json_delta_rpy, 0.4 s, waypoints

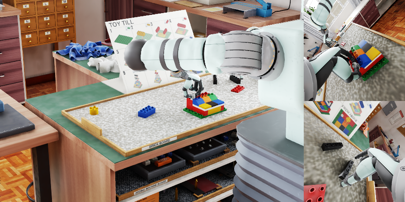R 625 -335 44, 0 0 -100, 97 -24 0, 54, tips 13 -6 104, 13 84 105, 5 37 62. L 487 17 59, -1 -3 -100, -4 100 -3, 5, tips 14 -26 90, 17 -49 91, 5 -37 53. Camera -785 1135 723, 75 -55 -37, -59 -81 1

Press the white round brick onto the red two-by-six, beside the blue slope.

{"right": {"position": {"x": -0.6, "y": 0.1, "z": 0.5}, "thumb": {"thumb_x": 0.2, "thumb_y": -0.4, "thumb_z": -0.3}, "index": {"index_x": 0.0, "index_y": 0.5, "index_z": -0.2}, "middle": {"middle_x": 0.0, "middle_y": 0.2, "middle_z": -0.3}}, "left": {"position": {"x": -0.5, "y": 0.4, "z": -7.8}, "rotation": {"roll": 0.1, "pitch": 0.0, "yaw": 0.0}, "grip": 0.00, "thumb": {"thumb_x": 3.1, "thumb_y": -17.0, "thumb_z": -8.0}, "index": {"index_x": 2.2, "index_y": 15.5, "index_z": -9.8}, "middle": {"middle_x": 0.0, "middle_y": 0.0, "middle_z": -0.1}}}
